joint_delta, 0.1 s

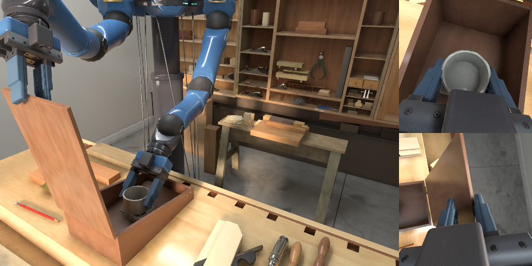R joints 12 79 44 11 -84 -62, 856 -343 370, 64 6 -76, 62 -63 47, 30. L joints -29 47 45 13 -41 -16, 745 -198 54, 61 -51 -60, -64 -77 0, 66. Torso joints 670. Camera 1354 -178 512, -88 21 -42, 23 97 1

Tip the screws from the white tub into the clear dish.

R500503493500503500499 L499495503495496503497
